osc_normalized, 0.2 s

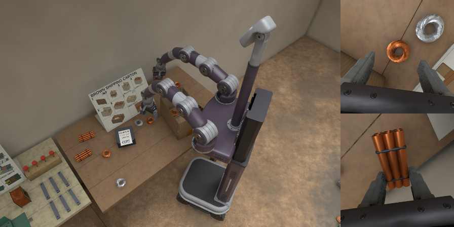R 632 -331 86, 25 -4 -97, 80 57 18, 46. L 516 5 73, -1 0 -100, 99 -15 -1, 85. Base. Camera -106 933 1494, 28 -55 -78, -90 -44 -1

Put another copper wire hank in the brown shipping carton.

[-0.002, 0.000, 0.002, 0.000, 0.000, 0.000, 0.21, -0.001, -0.003, -0.002, 0.000, 0.000, 0.000, -0.80, 0.000, 0.000, 0.000]
